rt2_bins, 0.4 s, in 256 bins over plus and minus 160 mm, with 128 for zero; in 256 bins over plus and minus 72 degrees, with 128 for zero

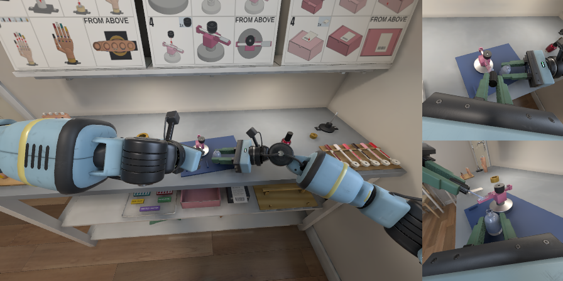R 573 -31 811, 27 92 -30, 96 -28 1, 32. L 533 39 880, 68 -33 -66, -44 -90 0, 16. Base. Head -1 43. Camera 227 -2 1211, 73 -2 -68, -3 -100 0

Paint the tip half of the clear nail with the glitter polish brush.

0 128 128 128 128 128 128 207 122 129 127 128 128 128 236 128 128 128 128 128
